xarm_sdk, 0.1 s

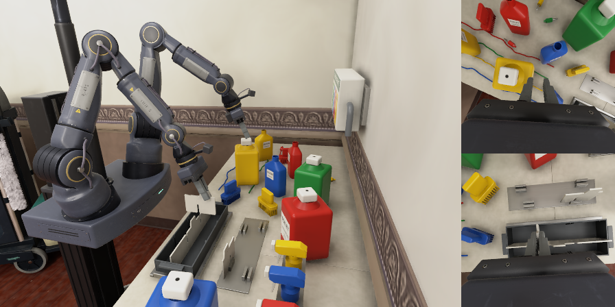R 383 3 144, 40 0 -92, 0 -100 0, 3. L 438 344 252, 35 14 -93, 35 -93 -1, 21. Base. Camera 707 -747 593, -28 89 -35, 96 28 -4
right.set_servo_cartesian([383.5, 2.9, 144.3, 179.9, -23.7, 0.3])
right.set_gripper_position(27)
left.set_servo_cartesian([437.7, 343.7, 252.2, -179.6, -21.9, 20.7])
left.set_gripper_position(161)
base.move(0.0, 0.0, 0.0)

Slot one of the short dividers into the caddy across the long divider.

right.set_servo_cartesian([383.6, 3.0, 139.4, 179.8, -23.6, -0.2])
right.set_gripper_position(1)
left.set_servo_cartesian([437.8, 343.7, 252.3, -179.6, -21.9, 20.6])
base.move(-0.2, 0.0, 0.0)
